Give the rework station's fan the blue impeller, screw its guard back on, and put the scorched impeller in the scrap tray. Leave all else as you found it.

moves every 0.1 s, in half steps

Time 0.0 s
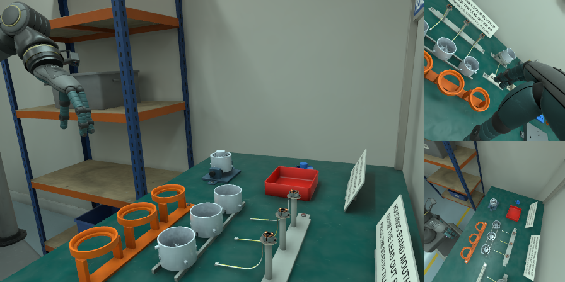C514 R436524382500600500576500434081t513490603i518589604m503590605e346516400

R499500498
Rm500499500
Ri498500500m500484499
Ri496500500m500463488
Ri496500500m501453468
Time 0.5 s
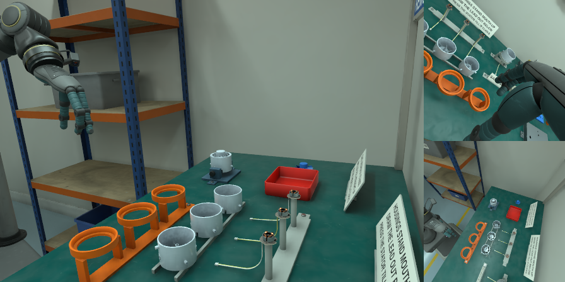C514 R436525382500600500576500434073t513490603i515589604m503562599e346516400

Ri497500500m502465463
hold
hold
Rm500499494
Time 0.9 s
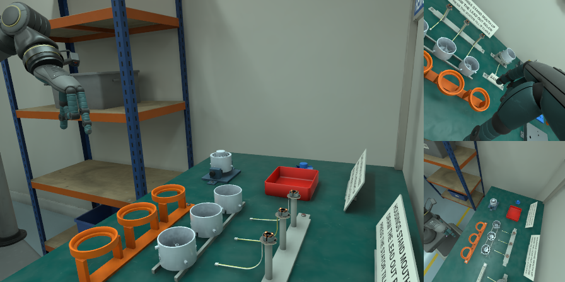C514 R436525382500600500576500434061t513490603i513589604m505536566e346516400

Rm500500496
R501494497m500500497
R501482497e502484499
R501464497e500466500
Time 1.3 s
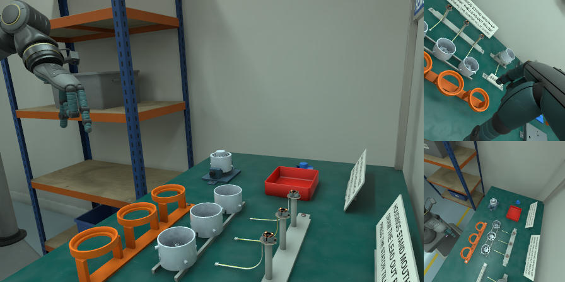C514 R436523382500600500576500435061t513489603i513589604m505536563e346516400

R499446498e500448500
R499432498e506442499
R499430498e506442499
R499436498e504442500
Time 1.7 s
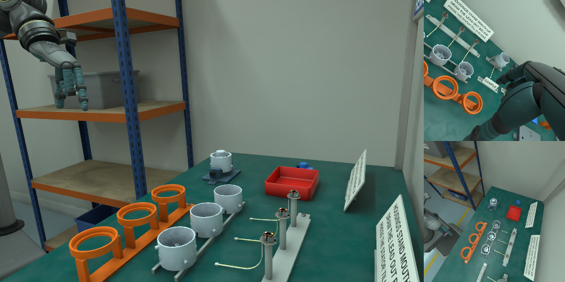C514 R436513382500600500576500434061t513489603i513589604m505536563e347508400

R499440498e500442500
R499442498e500442500
R499442498e500442500
R501446497e498442501
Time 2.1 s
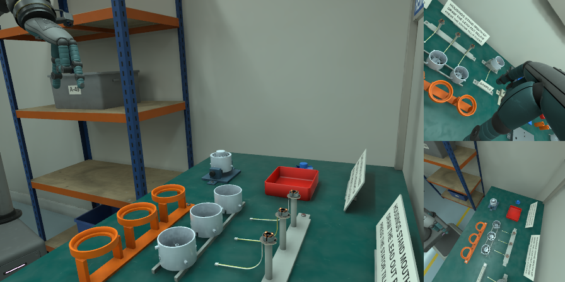C514 R436504382500600500576500434061t513489603i513589604m505536563e347498400

R501456497e492442502
R499472498e492458502
hold
hold
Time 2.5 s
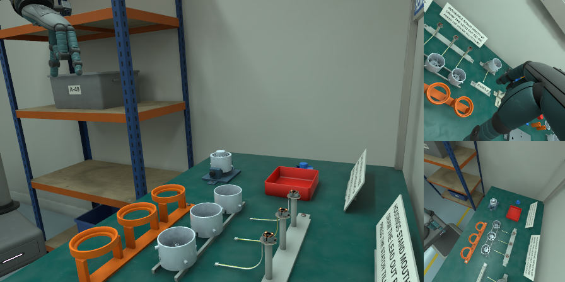C514 R436500382500600500576500435061t513489603i513589604m505536563e346491400

hold
hold
B502505503
B506513509
B511525516
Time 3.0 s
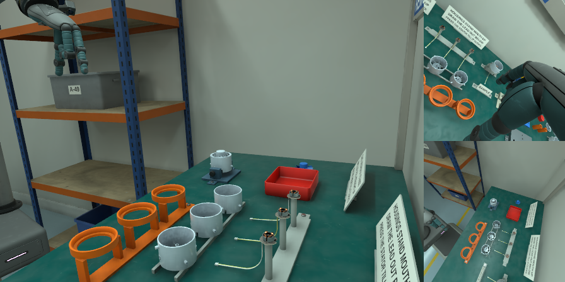C514 R437499384500600500576500435061t513489603i513589604m505536563e348491401

B515535523
B518545530
B521553535
B524560539
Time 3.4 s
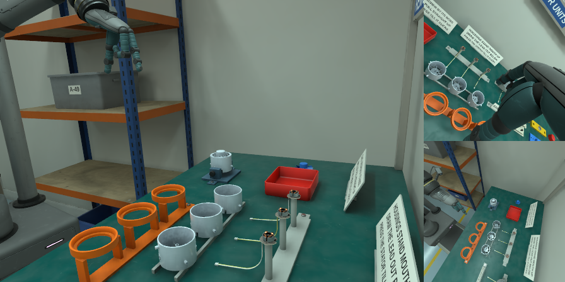C514 R458499404500600500582500442061t513489603i513589604m505536563e364491411

B525565542
B526567544
B526567544
B526565543
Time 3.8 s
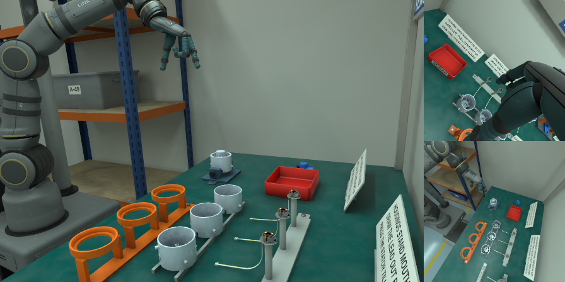C514 R480499431500600500587500451061t513489603i513589604m505536563e389491430

B525562541
B523557537
B520550532
B516541527
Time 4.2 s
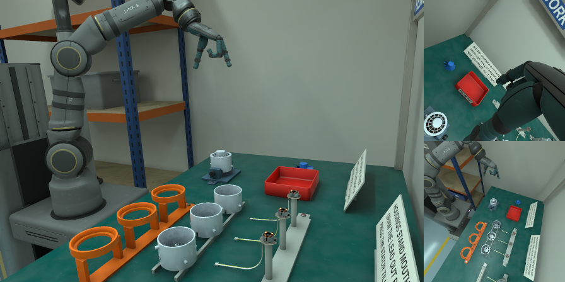C514 R501500462500600500592500462061t513489603i513589604m505536563e408491448

B512530521
B508519513
hold
hold
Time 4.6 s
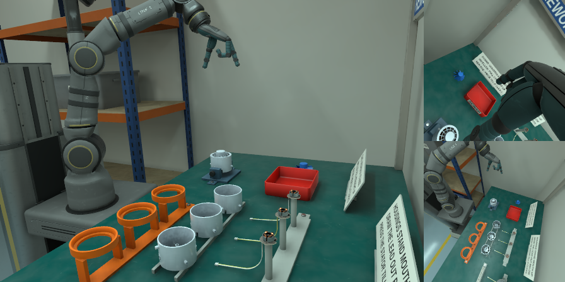C514 R506500471500600500594500465061t513489603i513589604m505536563e415491456

hold
hold
hold
hold
hold
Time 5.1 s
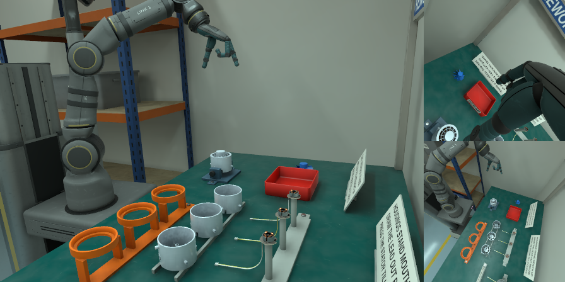C514 R506499470500600500593500465061t513489603i513589604m505536563e415491456

R499514494500514500500t500505501i500495501
R497532490500532500500t500511501i500490501
R496558482500560500500t500512501i500487501
R495578476500582500500t500513500i500487500
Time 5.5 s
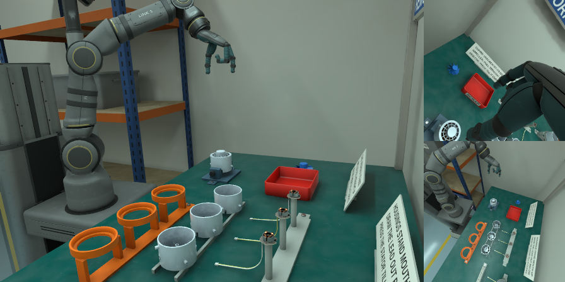C514 R505505469500600500585500448043t513501605i513577605m505536563e414491456

R492594470500598500500t500512500i500487500
R491602469500606500500t500512500i500493500
R491606469500610500500t501515499i501485499m500500499
R493606468500612500500t500501500i500498500
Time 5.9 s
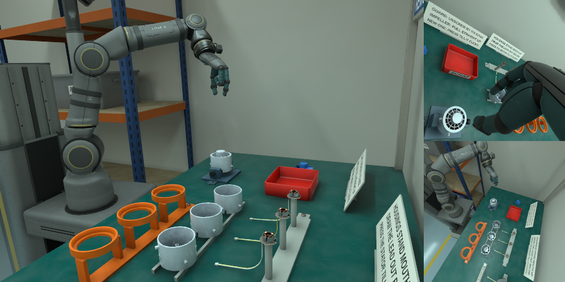C514 R504521464500600501543501410021t513516604i514562605m505536562e418492458

R493608468500612500500t500501500i500496500
R491610469498612501500t499498500i499503500
R491616469498608501500m500500501
R492616470498600501500
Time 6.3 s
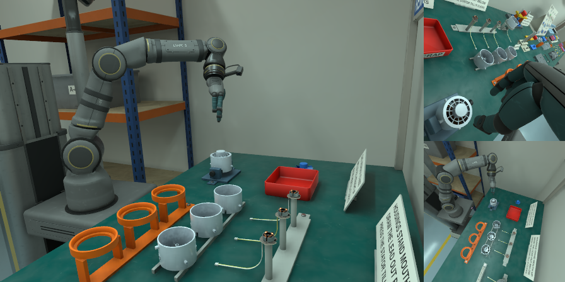C514 R503539460500600500485500401023t513514604i513564605m505536562e429495460

R493604477500576500500
R495582485500550500500
R497550490
R499526494500510500500
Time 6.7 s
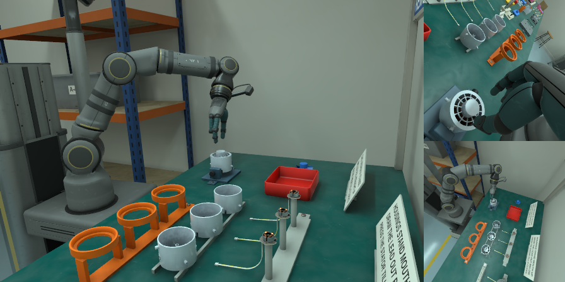C514 R502551457500600500458500409024t512514604i513564605m505536563e435498461

hold
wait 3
R500498500
R500500500
R501510497500502500500t501506500i501495500m500500499
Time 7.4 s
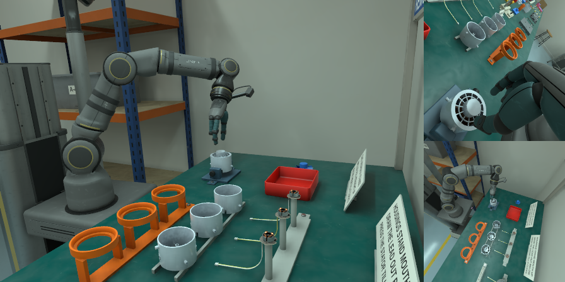C514 R502552457500600500457500410024t512514604i513564605m505536563e436499461

R502522495500506500500t500501500i500499500
R501536493t501508499i501493499
R502542495500506500500t500498500i500501500
R500536496t500498500m500500501
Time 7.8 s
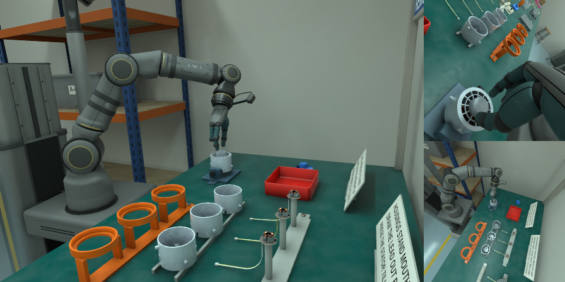C514 R502557457500600500455500411016t513519604i513560605m505536562e437499461

R501526497t499501501i499500501
R501516497t500504500i500497500
R499510498t500505500i500496500
Rt500505500i500495500
